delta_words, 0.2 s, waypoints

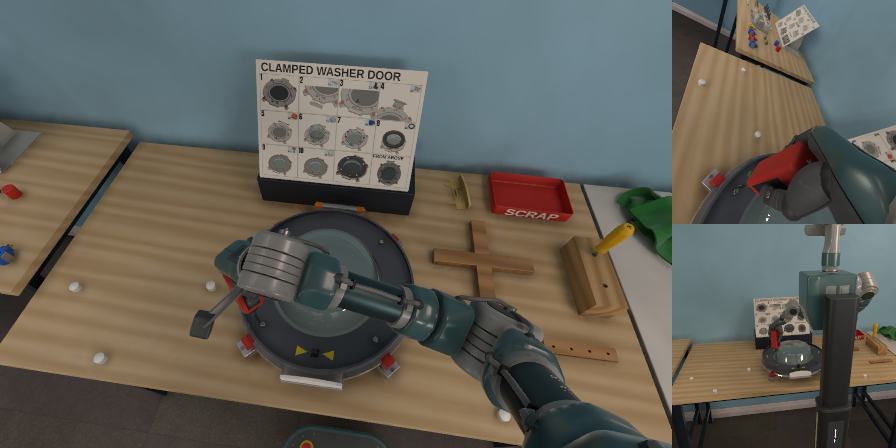R -161 554 245, 1 100 0, -74 1 67, 35, tips 26 23 124, 20 73 126, 3 71 125, -12 65 121, -27 88 110. Base. Camera 1605, 0 82 57, 100 0 0

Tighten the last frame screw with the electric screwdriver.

R right 1 close 15t497528491i501481495m501491497r500500500l500501500 B500500500
